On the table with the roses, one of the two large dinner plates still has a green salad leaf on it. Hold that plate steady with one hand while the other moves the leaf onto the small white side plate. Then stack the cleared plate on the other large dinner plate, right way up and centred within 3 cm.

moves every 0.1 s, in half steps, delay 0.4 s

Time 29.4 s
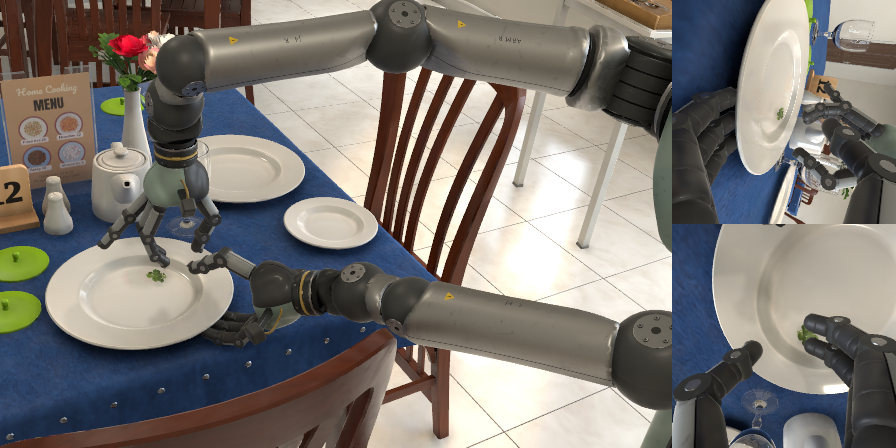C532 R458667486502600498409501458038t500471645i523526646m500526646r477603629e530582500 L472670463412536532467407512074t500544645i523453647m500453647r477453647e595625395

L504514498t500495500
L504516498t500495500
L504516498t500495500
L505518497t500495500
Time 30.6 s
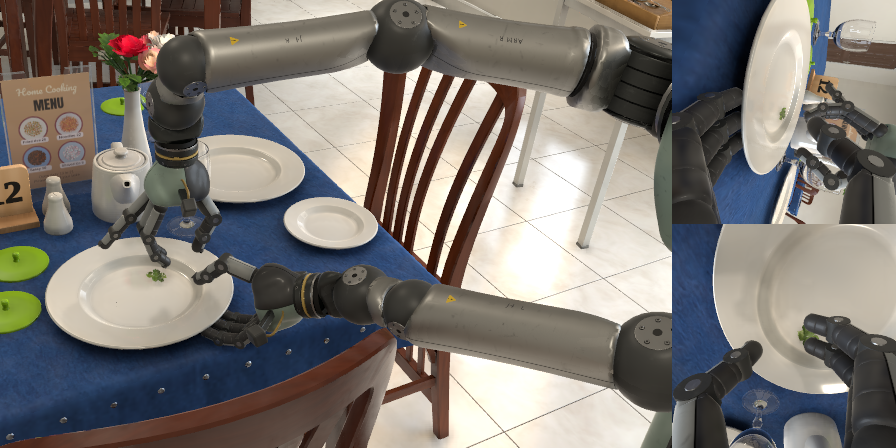C532 R458667486502600498409501458038t500471645i523526646m500526646r477603629e530582499 L472670462412536532467407513054t500529645i523457647m500457647r477458647e596625395

Lt500495500
Lt500495500
Lt500495500
Lt500495500
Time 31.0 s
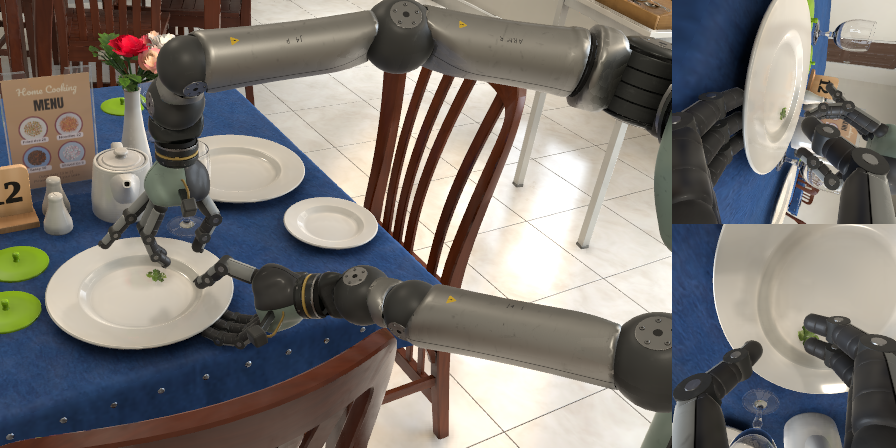C532 R458667486502600498409501458038t500471645i523526646m500526646r477603629e530582499 L472670462412536532467407513048t500524645i523458647m500458647r477458647e596625395

Lt500495500
Lt500495500
Lt500495500
Lt500495500
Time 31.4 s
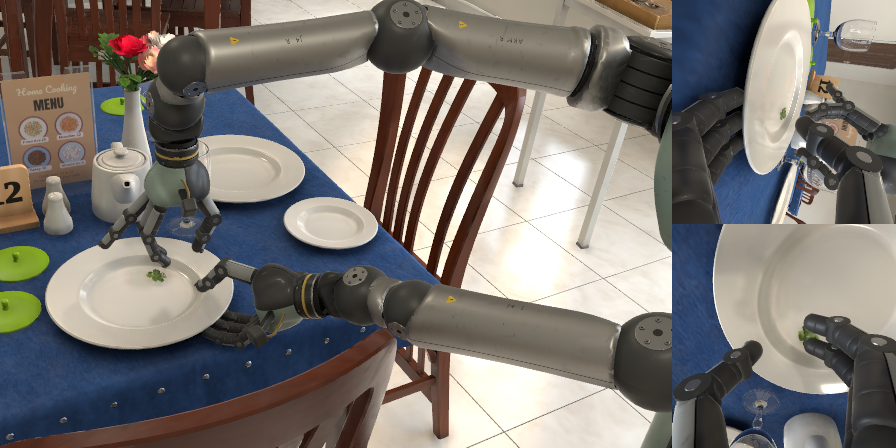C532 R458667486502600498409501458038t500471645i523526646m500526646r477603629e530582499 L472670462412536532467407513043t500518645i523458647m500458647r477458647e596625395

Lt500495500
Lt500495500
Lt500495500
Lt500498498i500501499m500501499r500501499
